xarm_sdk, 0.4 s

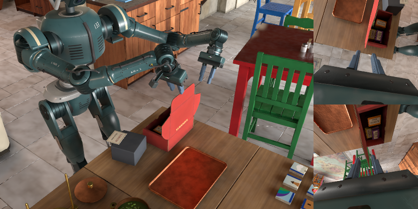R 542 114 294, -7 45 -89, -99 -14 0, 32. L 511 353 225, 7 -49 -87, -99 -14 0, 33. Base. Camera 1224 -723 942, -57 60 -56, 73 69 0
right.set_servo_cartesian([541.8, 113.8, 293.8, 179.8, 27.2, -82.1])
right.set_gripper_position(249)
left.set_servo_cartesian([510.7, 352.6, 225.1, -179.8, -29.9, -82.1])
left.set_gripper_position(252)
base.move(0.0, 0.0, 0.0)

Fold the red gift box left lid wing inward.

right.set_servo_cartesian([540.7, 126.6, 271.8, 179.9, 27.2, -82.1])
left.set_servo_cartesian([510.4, 335.1, 201.4, -179.8, -29.9, -82.0])
